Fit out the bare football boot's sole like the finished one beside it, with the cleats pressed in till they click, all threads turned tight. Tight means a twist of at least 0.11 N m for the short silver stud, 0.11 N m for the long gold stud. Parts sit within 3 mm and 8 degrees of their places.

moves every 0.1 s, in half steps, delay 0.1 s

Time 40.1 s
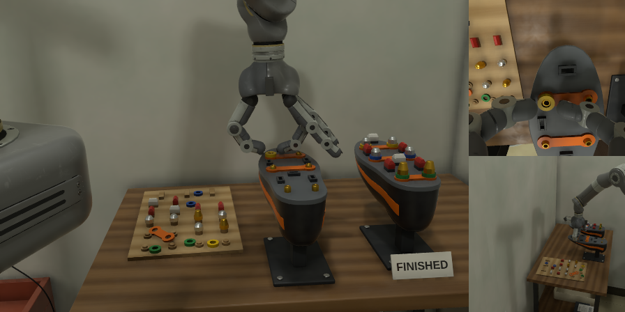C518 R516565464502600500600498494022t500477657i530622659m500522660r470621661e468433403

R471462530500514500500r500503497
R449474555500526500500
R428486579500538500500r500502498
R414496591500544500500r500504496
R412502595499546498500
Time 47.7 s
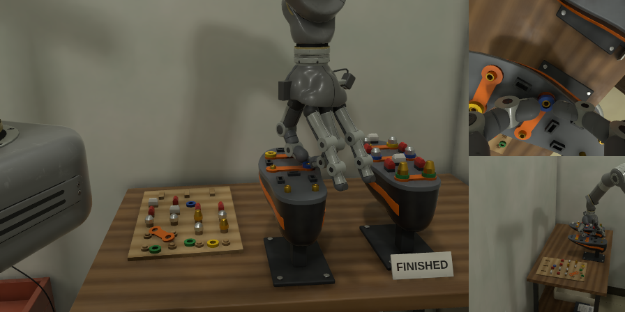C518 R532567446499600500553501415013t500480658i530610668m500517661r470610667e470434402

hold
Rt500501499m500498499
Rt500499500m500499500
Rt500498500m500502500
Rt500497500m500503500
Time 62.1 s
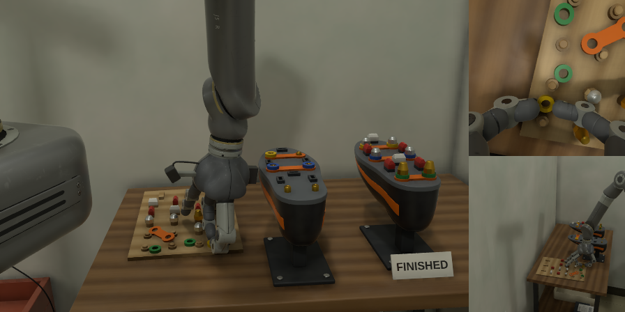C518 R487603444484599502473493596014t500479658i530616664m500517660r470617664e494447398

R500498500
R500482500i500498501r500497502
R500462500
R509444504
R519428510
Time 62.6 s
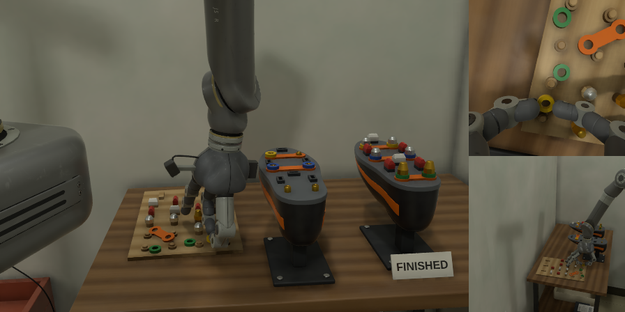C518 R487597444484599502473493596014t500479658i530611668m500517660r470612667e492442394

R532410516
R545398522
R550392527
R552394526
R561400530
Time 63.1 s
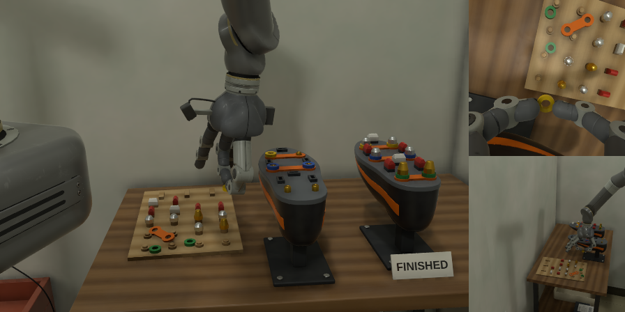C518 R498571450484599502473493596014t500479658i530611667m500517660r470611667e488429383

R574414536
R590452545
R602490549
R599516547
R580528539
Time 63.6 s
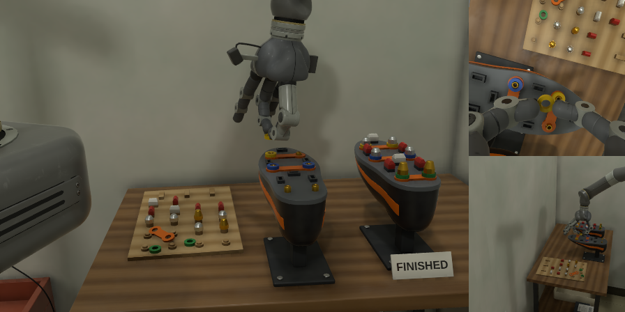C518 R521557461483599502473493596014t500479658i530611667m500517660r470611667e495438386

R548534523
R517534509
R501522502
hold
hold
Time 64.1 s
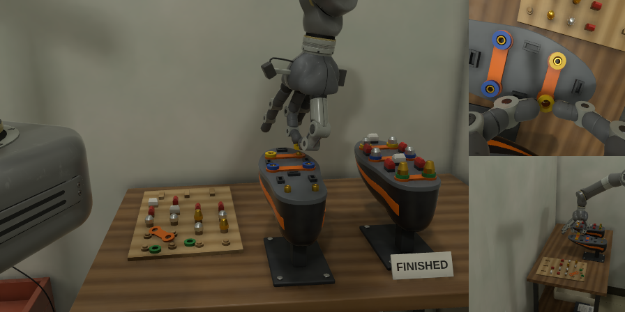C518 R530564465483599502473494596014t500479658i530611667m500517660r470611667e499445390

hold
R500500500499498498500
R500502500
R498504501497500499500
R498504501497500499500
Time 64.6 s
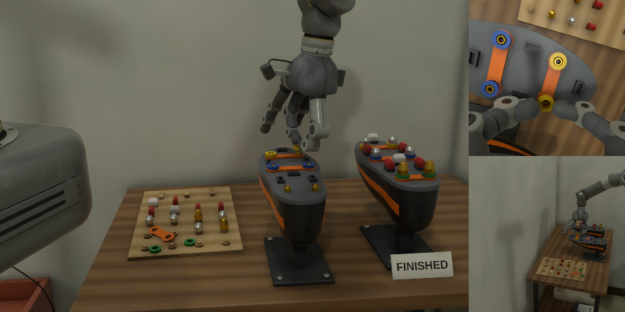C518 R530564465484599501472495596014t500479658i530611667m500517660r470611667e499445391

R498504501497500499500
R500506500497500499500
R500510500
R500510500
R500506500
